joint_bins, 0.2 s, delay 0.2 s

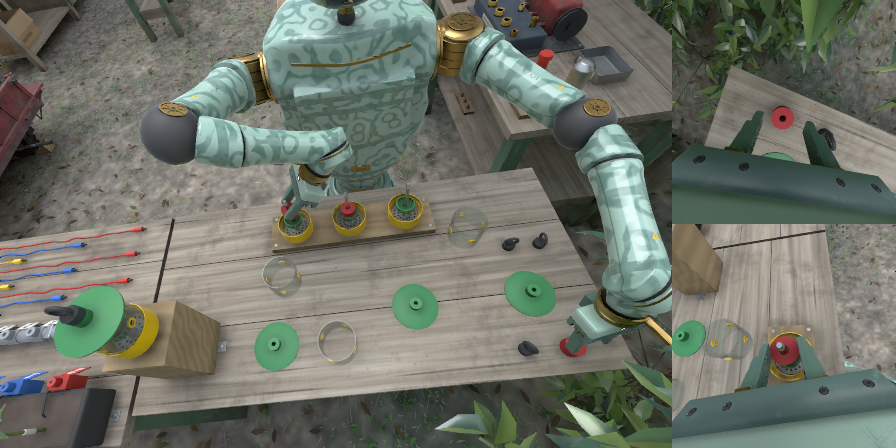R joints 124 16 -120 136 141 -120 53, 320 -198 956, 11 -63 -77, -98 -17 0, 37. L joints 96 36 -96 47 110 -80 -134, 689 386 892, 25 5 -97, 17 -98 0, 56. Torso joints 279. Base. Camera 758 -33 1581, -51 -7 -86, 8 99 -12

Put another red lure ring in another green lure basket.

125 127 126 127 124 128 130 78 129 129 128 130 128 127 129 129 126 128 128 128
